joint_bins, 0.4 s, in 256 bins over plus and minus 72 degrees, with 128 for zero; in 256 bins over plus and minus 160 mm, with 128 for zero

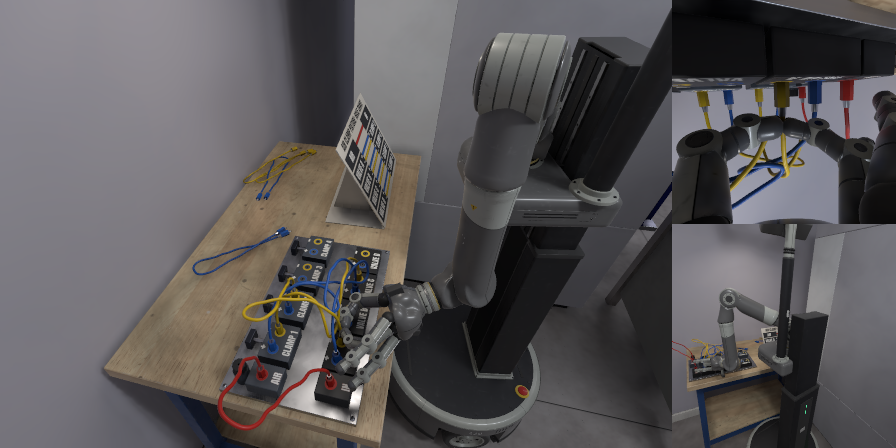R joints -61 57 4 129 -157 91 72, 457 374 91, 91 22 -34, -19 97 11, 0, tips 0 -13 159, 30 103 173, 0 8 161, -30 103 172. Torso joints 867. Base. Camera 430 793 747, 6 -76 -65, -100 -6 -2

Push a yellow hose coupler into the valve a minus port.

128 128 128 128 129 128 128 46 128 115 130 128 139 119 128 143 131 128 139 120 128 128 128 128
